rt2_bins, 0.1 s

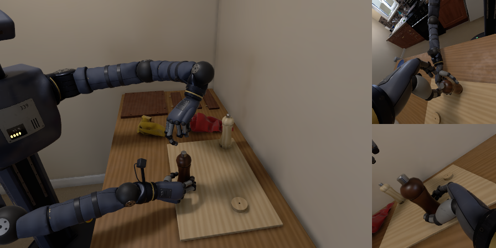R 612 236 930, -10 92 -38, 99 11 0, 48, tips 20 13 125, 24 75 126, 7 76 126, -10 43 56, -22 42 51. L 595 244 1104, 8 1 -100, 29 96 3, 40, tips 15 -19 124, 24 -74 125, 6 -74 126, -10 -41 66, -22 -40 59. Base. Camera 929 -285 1537, -43 74 -52, 86 50 -1

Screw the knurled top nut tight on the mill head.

0 128 128 128 128 128 128 63 127 124 128 128 134 128 128 134 128 128 127 129 128 128 130 120 128 137 128 121 128 148 128 128 128 128 128 128 128 128 128 128 128 128 128 128 128 128 128 128
